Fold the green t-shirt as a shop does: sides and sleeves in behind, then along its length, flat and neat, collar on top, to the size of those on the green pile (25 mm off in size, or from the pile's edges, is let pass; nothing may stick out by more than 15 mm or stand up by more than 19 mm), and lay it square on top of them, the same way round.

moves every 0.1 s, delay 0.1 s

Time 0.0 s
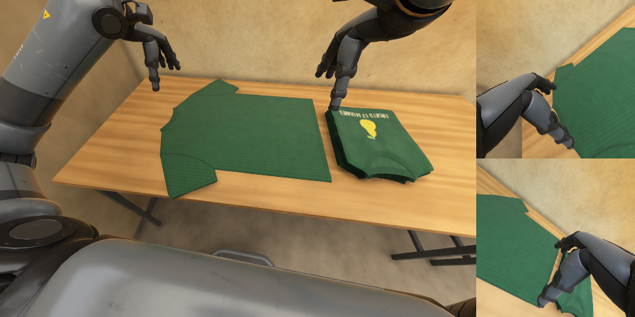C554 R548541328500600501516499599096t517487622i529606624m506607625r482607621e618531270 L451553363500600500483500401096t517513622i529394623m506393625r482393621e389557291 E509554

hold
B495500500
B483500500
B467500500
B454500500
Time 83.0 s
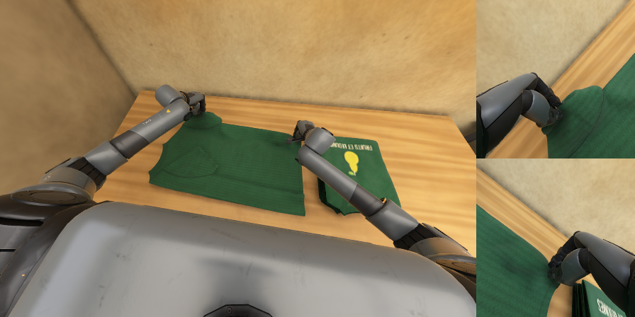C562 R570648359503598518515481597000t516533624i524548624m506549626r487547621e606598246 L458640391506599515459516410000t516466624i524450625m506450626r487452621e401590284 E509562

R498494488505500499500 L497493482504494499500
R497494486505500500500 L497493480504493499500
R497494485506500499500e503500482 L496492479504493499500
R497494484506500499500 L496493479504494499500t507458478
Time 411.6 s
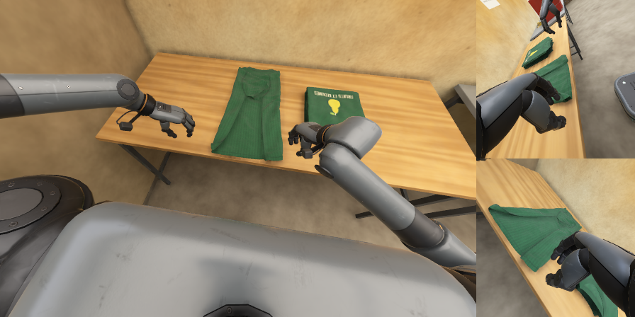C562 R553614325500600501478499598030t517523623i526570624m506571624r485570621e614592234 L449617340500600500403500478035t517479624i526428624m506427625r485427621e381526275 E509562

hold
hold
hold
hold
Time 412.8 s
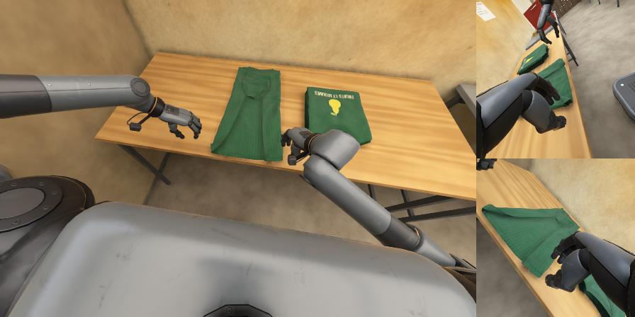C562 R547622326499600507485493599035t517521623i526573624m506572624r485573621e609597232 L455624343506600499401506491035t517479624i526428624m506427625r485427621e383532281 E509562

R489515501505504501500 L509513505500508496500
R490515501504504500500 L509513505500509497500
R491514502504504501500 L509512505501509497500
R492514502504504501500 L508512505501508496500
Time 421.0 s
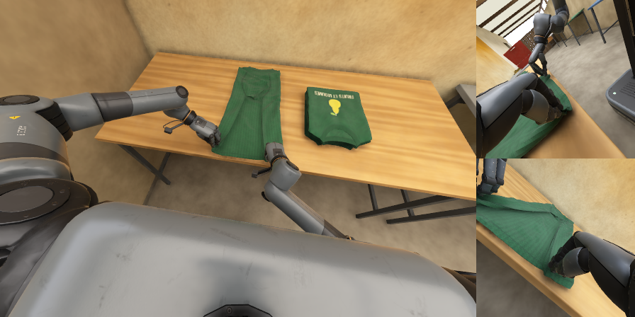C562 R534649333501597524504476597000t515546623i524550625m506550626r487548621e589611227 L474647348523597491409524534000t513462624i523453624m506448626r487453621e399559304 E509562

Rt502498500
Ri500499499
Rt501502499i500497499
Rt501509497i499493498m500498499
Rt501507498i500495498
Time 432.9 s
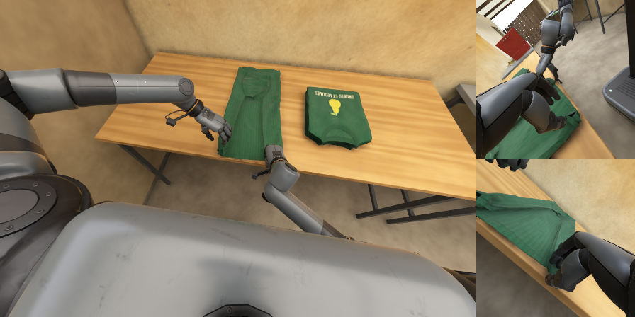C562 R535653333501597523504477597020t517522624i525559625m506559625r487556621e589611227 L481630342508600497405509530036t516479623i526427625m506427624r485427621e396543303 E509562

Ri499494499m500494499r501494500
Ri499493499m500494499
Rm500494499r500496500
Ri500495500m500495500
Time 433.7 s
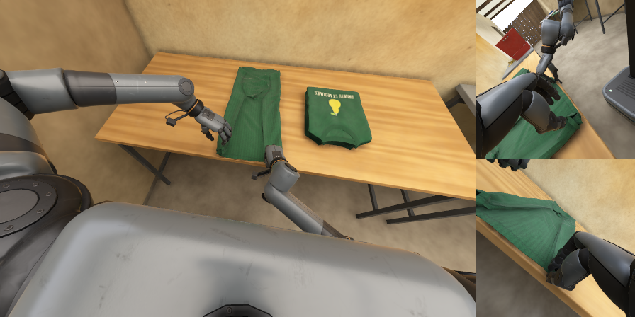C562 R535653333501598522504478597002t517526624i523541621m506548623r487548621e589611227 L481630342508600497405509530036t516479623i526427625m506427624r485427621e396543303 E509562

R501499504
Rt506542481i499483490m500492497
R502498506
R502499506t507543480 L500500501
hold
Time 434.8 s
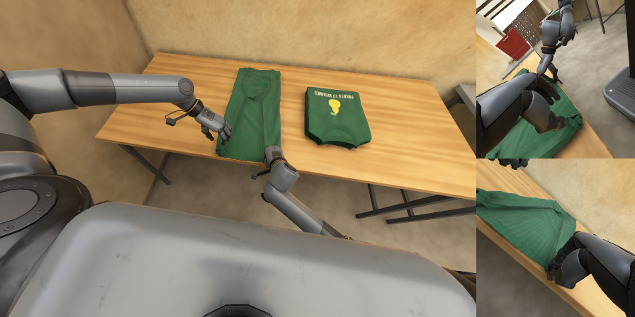C562 R534653333501598521505479598000t516529624i523542622m506543622r487547621e588612228 L481629342508600497405509530036t516479623i526427625m506427624r485427621e396543304 E509562

R502493509
R502494507
R501496502
R500496500t506534485i499487493m500491495
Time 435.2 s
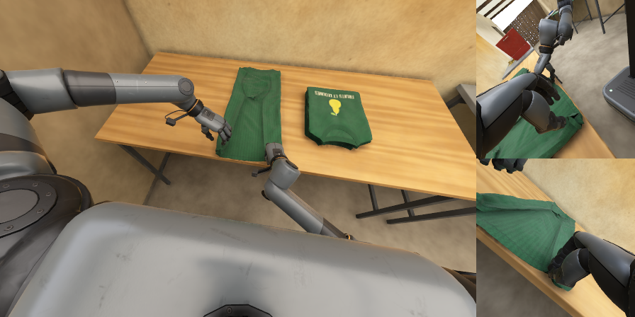C562 R535651334501597522504478597000t515535623i523541621m506547625r487547621e588611228 L481630342508600497405509530036t516479623i526427625m506427624r485427621e396543302 E509562

Rt505524491i499492496m500491495
Rt505516495i500495498m500493496
hold
hold
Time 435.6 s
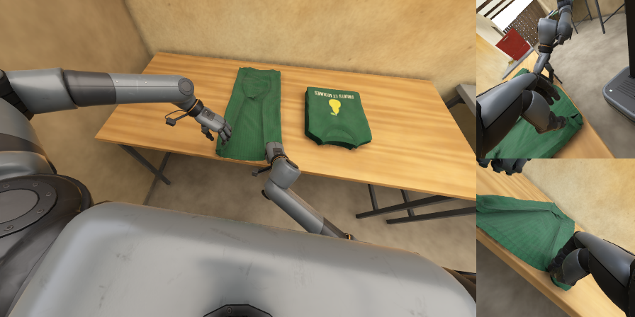C562 R535650335501597523504477597000t513537623i523542622m506549626r487547621e589611228 L481630342508600497405509530036t516479623i526427625m506427624r485427621e396543303 E509562

Rm500493496
hold
hold
hold
R500497499
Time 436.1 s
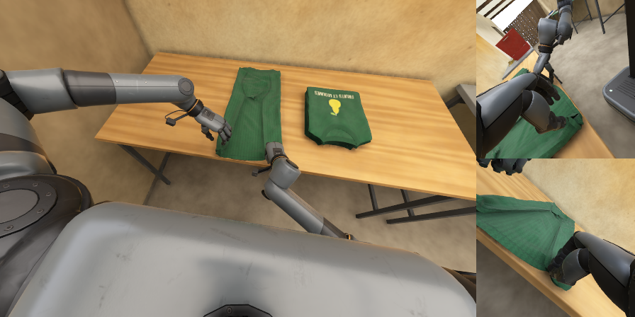C562 R535650335501597523504477597000t513537623i523542622m506548625r487547621e589611228 L481630342508600497405509530036t516479623i526427625m506427624r485427621e396543303 E509562

R499495498501500500500
R498494498
R498494498
R498493498501500501500
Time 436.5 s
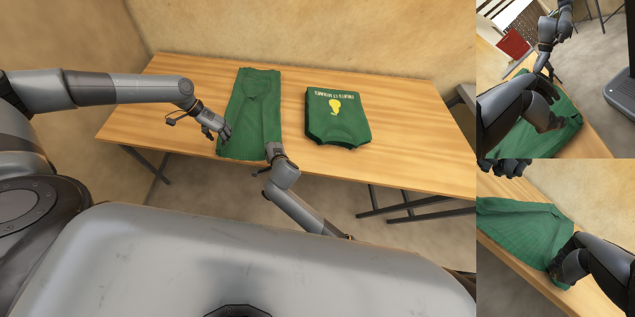C562 R535649334501597524504476597000t513537623i523542622m506548625r487547621e589611228 L481630342508600497405509530036t516479623i526427625m506427624r485427621e396543303 E509562

R499494498
R499494499501500500500
R498494499e503498501
R498494498501500500500
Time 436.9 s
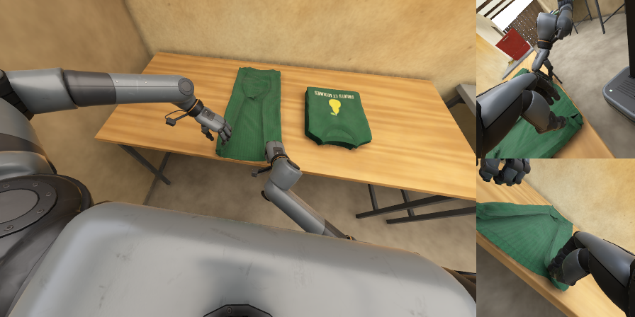C562 R534646333501597525504475597000t513537623i523542622m506548625r487547621e589611227 L481630342508600497405509530036t516479623i526427625m506427624r485427621e396543303 E509562

R499494498
hold
hold
R500499500 L500500500
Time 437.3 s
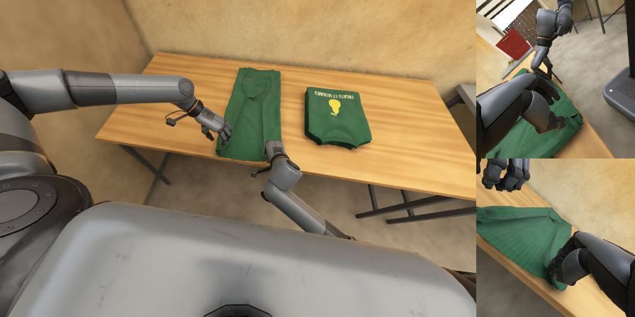C562 R533644333501597526504474597000t513537623i523542622m506548625r487547621e589611227 L481630342508600497405509530036t516479623i526427625m506427624r485427621e396543303 E509562

hold
R499500500501500500500
R495500500502501500500
R491500500503501500500
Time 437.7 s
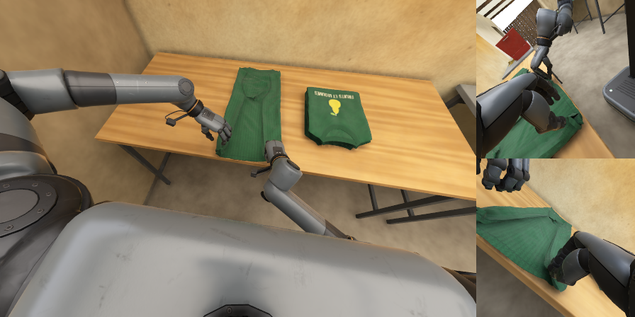C562 R533644333501597526504474596000t513537623i523542622m506548625r487547621e589611227 L481630342508600497405509530036t516479623i526427625m506427624r485427621e396543303 E509562

R489500500504502499500
R489501500504502499500
R490501500504502500500
R492501500504502500500
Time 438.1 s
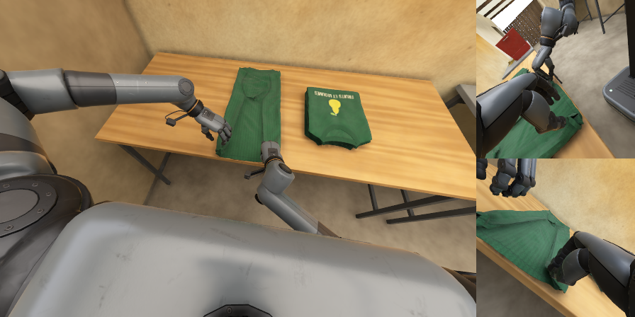C562 R529644333502595531507469595000t513537623i523542622m506548625r487547621e585613227 L481630342508600497405509530036t516479623i526427625m506427624r485427621e396543303 E509562

R492502500503502500500
R493503500503502500500
R494504500503502500500
R494505500503501500500
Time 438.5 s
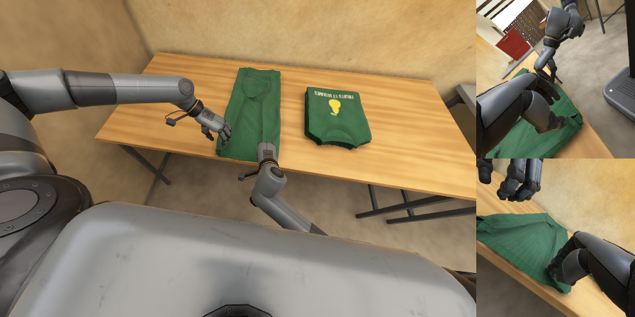C562 R525645333504593536510464593000t513537623i523542622m506548625r487547621e581614226 L481630342508600497405509530036t516479623i526427625m506427624r485427621e396543303 E509562

R494507500503502500500
R495507500503502500500
R496508500502502499500
R497509500502501499500
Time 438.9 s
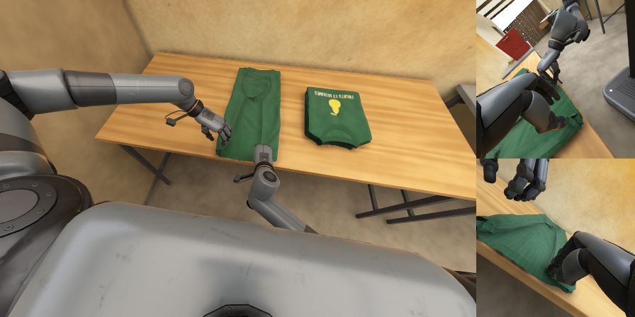C562 R523647333505591540512460591000t513537623i523542622m506548625r487547621e579615225 L481630342508600497405509530036t516479623i526427625m506427624r485427621e396543303 E509562

R498505500502501500500
hold
R500500500
hold
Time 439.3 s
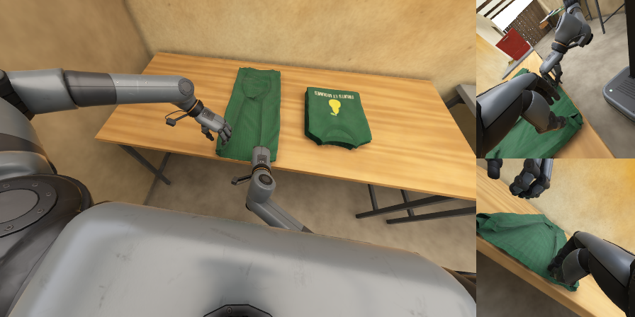C562 R522650334506590542513457589000t513537623i523542622m506548625r487547621e577616225 L481630342508600497405509530036t516479623i526427625m506427624r485427621e396543303 E509562

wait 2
R500501498
R500502497
R500503496499500500500
R499503496
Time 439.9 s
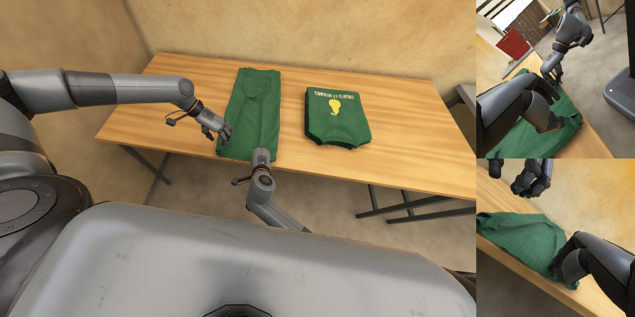C562 R522650333506591542513458590000t513537623i523542622m506548625r487547621e577616225 L481630342508600497405509530036t516479623i526427625m506427624r485427621e396543303 E509562

hold
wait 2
Rt505514495i500498499m500496497r500503500
Rt504502498i501511503m500508499r499512501
Rt503489501i502524504m500518500r498521501
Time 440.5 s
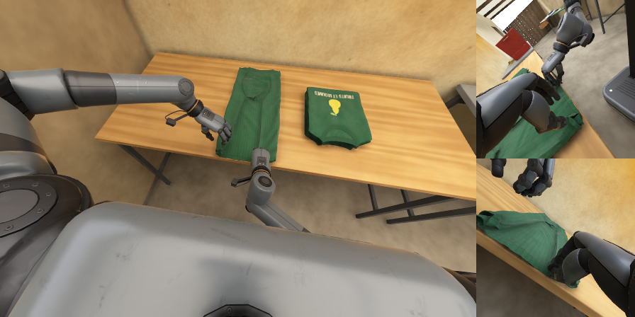C562 R522651332506591541513458590000t513537623i523542622m506548625r487548621e577616224 L481630342508600497405509530036t516479623i526427625m506427624r485427621e396543303 E509562

R500500499t503484501i502527503m500521500
Ri502520501r499508499
Ri501511499m500509500r499507499
hold
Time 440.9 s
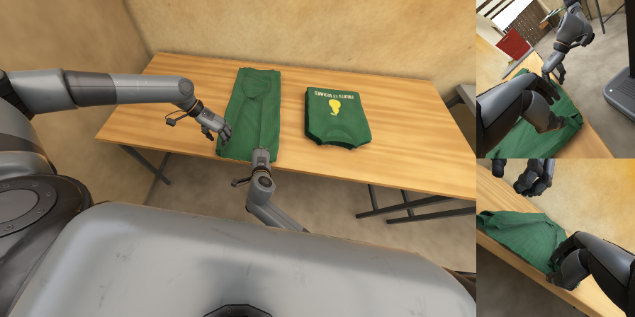C562 R522651332506591541513458590028t517524623i525568626m506568625r486567622e577616224 L481630342508600497405509530036t516479623i526427625m506427624r485427621e396543303 E509562

R500500499
R500499497e504499501
R500498496e504499500
R500498496
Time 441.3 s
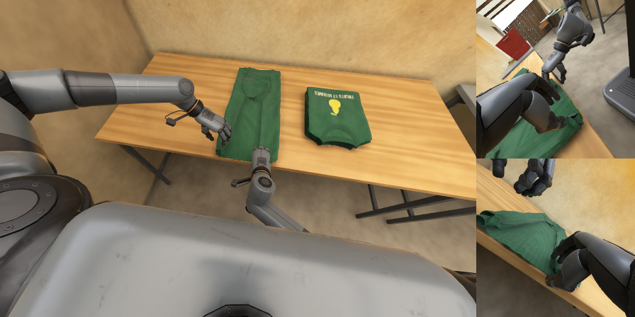C562 R522651331506591541513458590035t516521623i526572625m506573625r485573621e578615224 L481630342508600497405509530036t516479623i526427625m506427624r485427621e396543303 E509562

R499498494
R499497493
R500497494
R501495494500499500500
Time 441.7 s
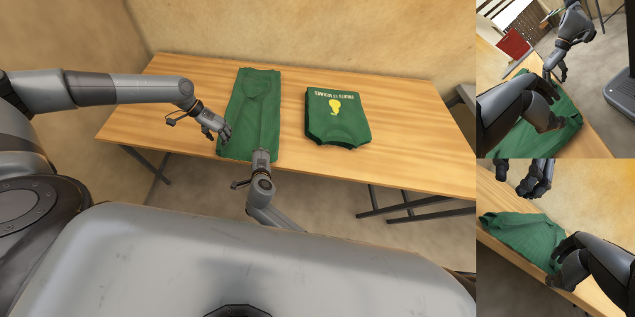C562 R521650329506591541513458590035t516521623i526572625m506573625r485573621e579615223 L481630342508600497405509530036t516479623i526427625m506427624r485427621e396543303 E509562

R501493493499497500500
R503492492498497500500
R506491491497497500500
R507490492497497500500
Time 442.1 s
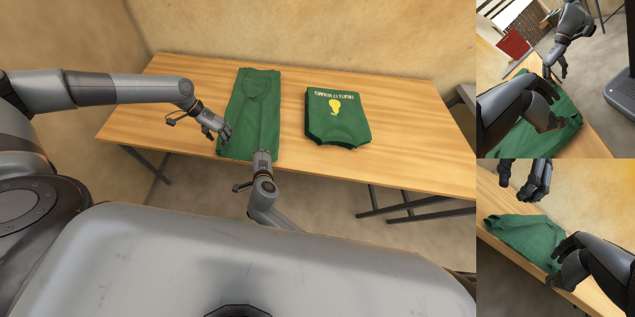C562 R522647326505591540510460591035t516521623i526572625m506573625r485573621e581614220 L481630342508600497405509530036t516479623i526427625m506427624r485427621e396543303 E509562

R507490493498497500500
R508491494497494500500
R509492494496491500500
R510492494496491500500
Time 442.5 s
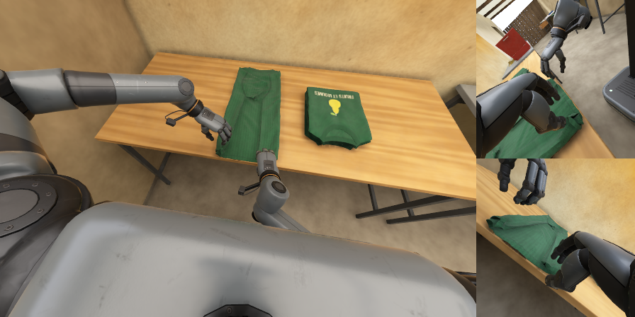C562 R525643322502593536504464593035t516521623i526572625m506573625r485573621e586611218 L481630342508600497405509530036t516479623i526427625m506427624r485427621e396543303 E509562

R511493495496491500500
R513493495496490500500
R513493495496490500500
R514493495496491500500
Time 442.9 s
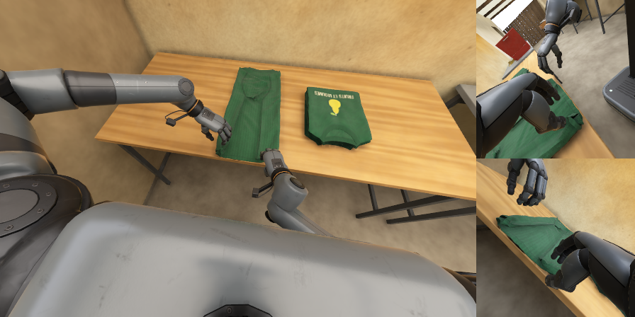C562 R530640320497595530490469595035t516521623i526572625m506573625r485573621e597606218 L481630342508600497405509530036t516479623i526427625m506427624r485427621e396543303 E509562

R514493496497491500500
R509496498498495499500
hold
R499500500500500500500
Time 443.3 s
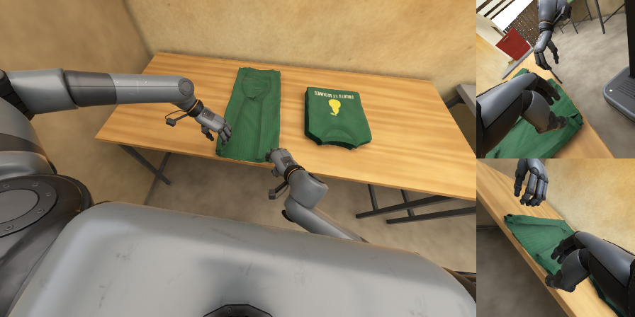C562 R535637318494597525479474594035t516521623i526572625m506573625r485573621e606598219 L481630342508600497405509530036t516479623i526427625m506427624r485427621e396543303 E509562

hold
hold
L502506500500500501500t500498500i500503500m500502500r500502500
L503513501501500502500t501496500i500502500m500501500r500503500
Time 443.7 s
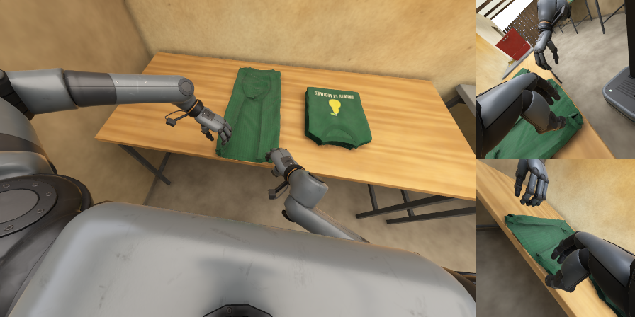C562 R535637318494597525479474594035t516521623i526572625m506573625r485573621e606598219 L481630342508600497405509530036t516479623i526427625m506427624r485427621e396543303 E509562

L503515501501500502500t502484497i499509498m500504499
L503514501501500502500t501500500i500501500m500500501
L503513501501500503500t501489497i499508498m500504499
L503512501t499506502i500498501m500501501e508503507
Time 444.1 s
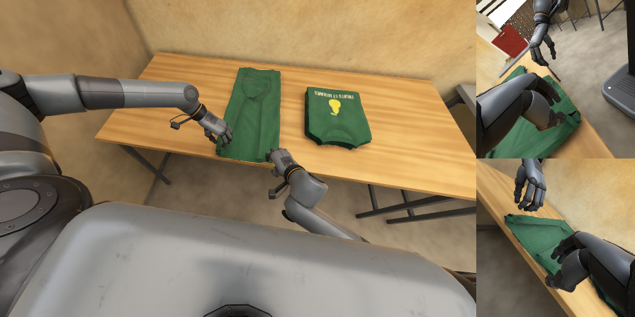C562 R535637318495597525479474594035t516521623i526572625m506573625r485573621e606598218 L482636343505600498405506530022t518470622i525433624m506430624r485430621e398546305 E509562

L502510501501500502500m500501500
L502510500501500502500
L501509500
L500508500500500501500t500501500
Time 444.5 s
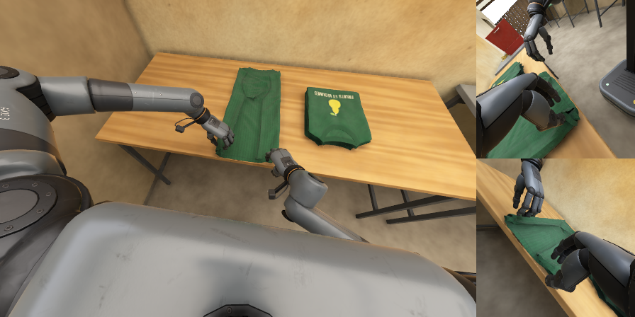C562 R535638318495597525479474594035t516521623i526572625m506573625r485573621e606598218 L483641343502600499405502530027t517475624i525432625m506431624r485430621e401548307 E509562

L500507500
L501507500
L501506500501500501500
L500506500
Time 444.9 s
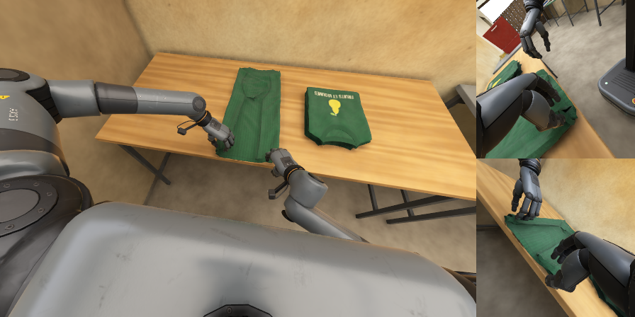C562 R535638318494597525479474594035t516521623i526572625m506573625r485573621e606598218 L484644343501600499405501531028t517476624i525432625m506431624r485430621e402550308 E509562

L500505500
L500504500
hold
hold
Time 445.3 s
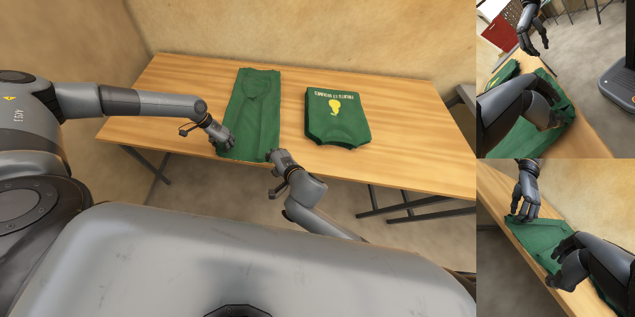C562 R535638318494597525479474594035t516521623i526572625m506573625r485573621e606598218 L484647343500600500405500531028t517476624i525432625m506431624r485430621e403551308 E509562

hold
L499500499t500494500i500505500m500505500r500504500
L498500499
Lt500494500i499505500m500505500r500504500
L498500500t500495500i499505500m500505500r500504500
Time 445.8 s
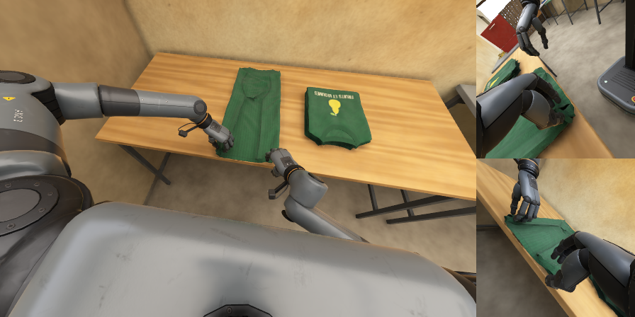C562 R535638318494597525479474594035t516521623i526572625m506573625r485573621e606598218 L483647343500600500405500531019t517471624i525436625m506435624r486434621e402551308 E509562

L498500500t500495500i500505500m500505500r500504500
L498500499t500495500i499506500m500505500r500504500
Lt500495500i499506500m500505500r500504500
Lt500495500i499506500m500505500r500504500
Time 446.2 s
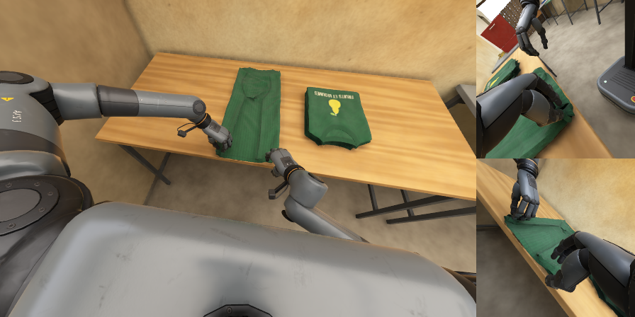C562 R535638318494597525479474594035t516521623i526572625m506573625r485573621e606598218 L482647343500600500405500531007t517465624i524442625m506441625r486439621e402551308 E509562

Lt500494500i499506500m500505500r500504500
Lt500494499i499506499m500505500r500504500
Lt500493500i499507499m500505500r500505500
Lt500494499m500506499r500505500
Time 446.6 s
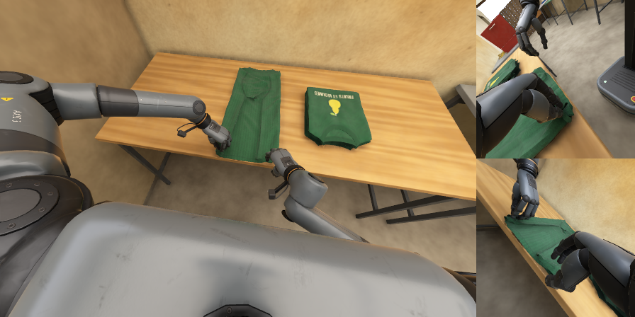C562 R535638318494597525479474594035t516521623i526572625m506573625r485573621e606598218 L482647343500600500405500531000t516462625i524447626m506447625r487444621e402551308 E509562

Lt501489497i499507498m500503499r501506500
Lt503473489i499514494m500509496r501506500
Lt506460479i498522489m500513493
Lt507457475i498524487m500515492
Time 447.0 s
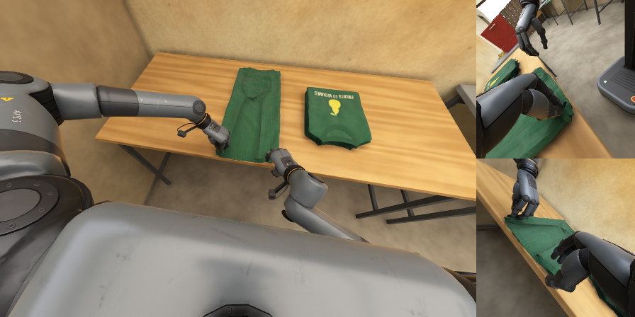C562 R535638318494597525479474594035t516521623i526572625m506573625r485573621e606598218 L482647343500600500405500531000t516459624i524451624m506447626r487451621e402551308 E509562

hold
hold
Lt509462477
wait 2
L501497500500500501500
L503493499500500502500
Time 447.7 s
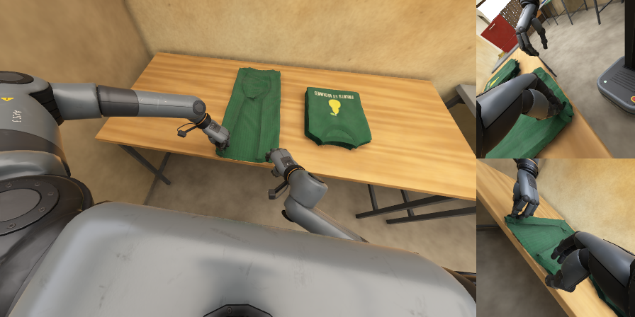C562 R535638318494597525479474594035t516521623i526572625m506573625r485573621e606598218 L482647343500600500405500530000t514454623i524451624m506449626r487452621e402551308 E509562

L504492499501501502500
L504493499501501502500
L505494498500501502500i498524487
L505495498501501501500
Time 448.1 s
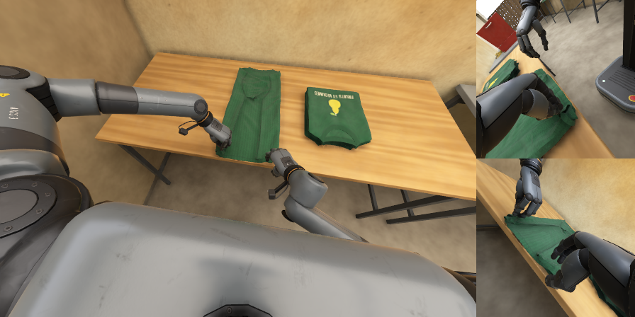C562 R535638318494597525479474594035t516521623i526572625m506573625r485573621e606598219 L484644342497600501405497531000t514454623i524451624m506449626r487452621e402549308 E509562

L506496498501501501500t503503501i500499500m500500499r500496500
L506497497500501502500i500498500
L506498497500502502500r500497500e507495506
Re503499503 L506499497501502502500t502497499i500502499m500502499e506495505
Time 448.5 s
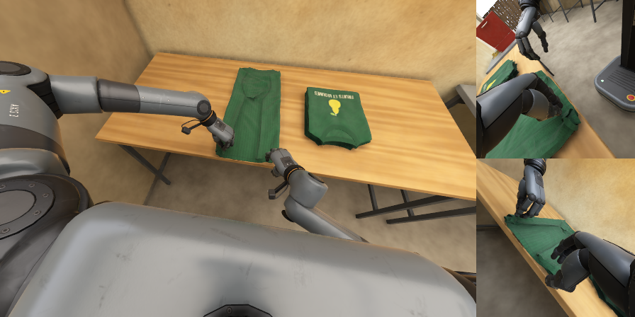C562 R535638318495597525479474594035t516521623i526572625m506573625r485573621e606598219 L486642341494600502406494533000t516458624i524448625m506448625r487449621e404547310 E509562

L507499497501501503500t502490497i500506498m500503498
L508500495501501503500t502491497
L508500494501502502500t502494498i500504499m500502499
L508499495501502502500t501498499i500502499
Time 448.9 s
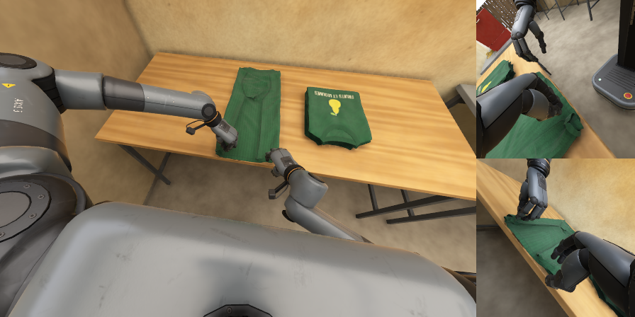C562 R535637318494597525479474594035t516521623i526572625m506573625r485573621e607598219 L489642339490599503407490535000t516457624i524448625m506448625r487448621e406546312 E509562

L509500495501502503500t501500499i500501499m500501499
L509500494501502503500
L506500496t501497499
Lt501496499i500502500m500502500
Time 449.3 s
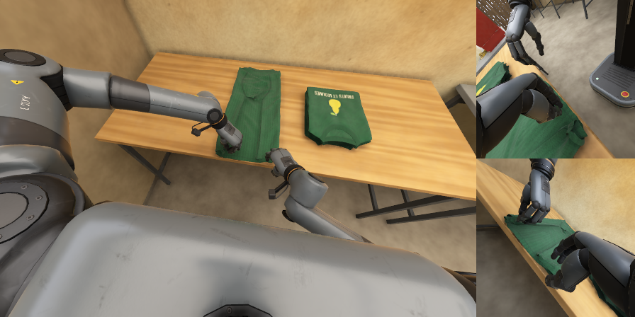C562 R535637318494597525479474594035t516521623i526572625m506573625r485573621e607598219 L493642337487599505409486538000t516458623i524448625m506449624r487448621e409545314 E509562

hold
hold
Lt501497499i500502499m500501499
Lt501498499
Lt501497499
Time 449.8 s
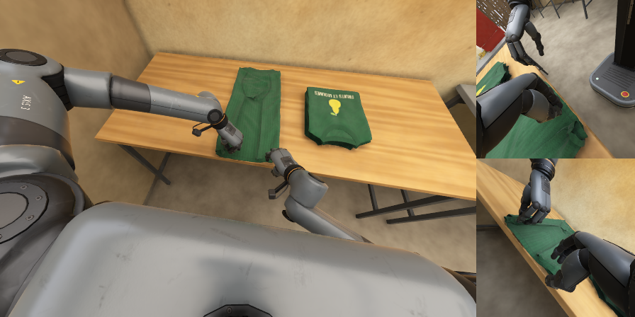C562 R535637318494597525479474594035t516521623i526572625m506573625r485573621e607598219 L493642337487599505409486538000t516458623i524448625m506449625r487448621e410545314 E509562

Lt501496499
L499500500
L495500502500499499500t501501500i500497500m500497500r500496500
L492500504500498498500t500511500i501489500m500490500r499491500
L490500504499498497500t500517500i501484500m500486500r499487500
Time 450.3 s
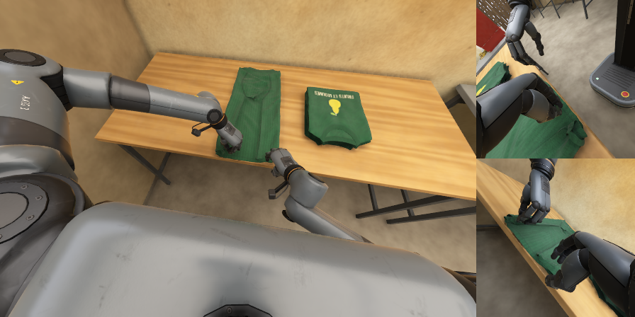C562 R535637318494597525479474594035t516521623i526572625m506573625r485573621e607598219 L492642337487599505408486537000t516458623i524447625m506448625r487448621e409545313 E509562

L490500504499498497500t500515500m500487500r499491500
L491501504499498498500r499492500
L492501504499498498500
L493501503499499497500
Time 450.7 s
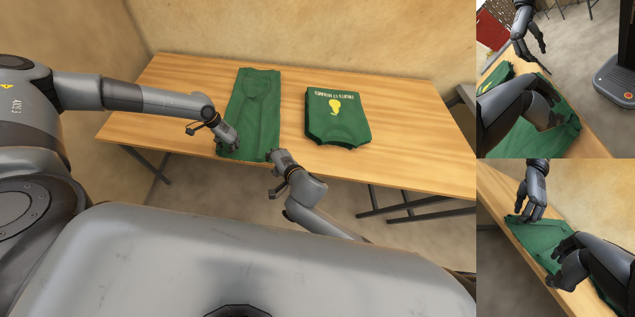C562 R535637318494597525479474594035t516521623i526572625m506573625r485573621e607598219 L488642339491600503407491534026t516474623i525432625m506433624r486435621e405546311 E509562

L493501503499499497500t501499500i500501500
L493502503499498497500
L494502503499498498500
L495504503500498498500
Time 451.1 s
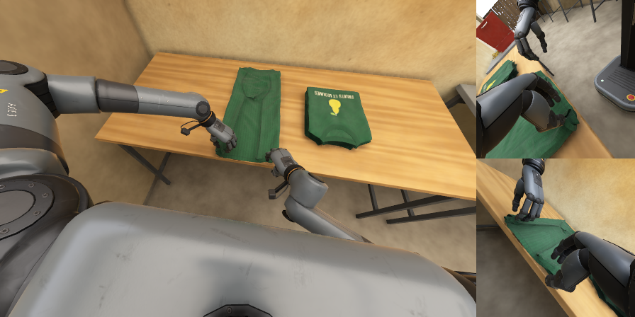C562 R535637318494597525479474594035t516521623i526572625m506573625r485573621e607598219 L485642341496600502406495532026t517475623i525432625m506432625r486432621e403547309 E509562

L495506502499498498500
L496508502499499498500
L497508502500499498500e500502500
L498508501
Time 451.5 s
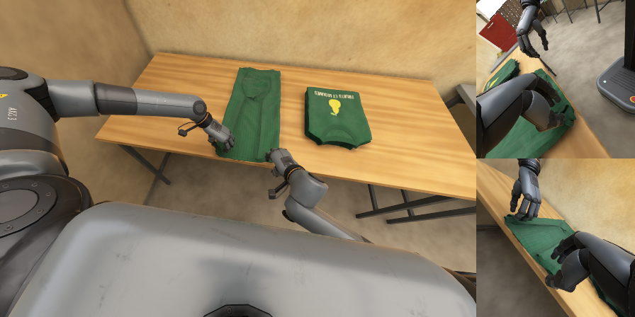C562 R535637318494597525479474594035t516521623i526572625m506573625r485573621e607598219 L483645342499600501405498530026t517474623i525432625m506432625r486432621e402549308 E509562

L499506500
L500506499
L500505499
L501505500
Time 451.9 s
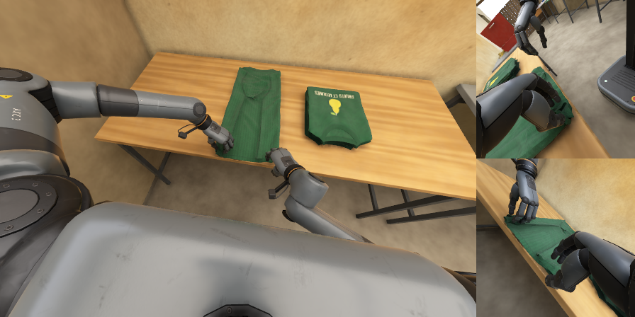C562 R535637318494597525479474594035t516521623i526572625m506573625r485573621e607598219 L483648342500600501404499529026t517474623i525432625m506432625r486432621e402550308 E509562

L500504500
L500502500
hold
hold
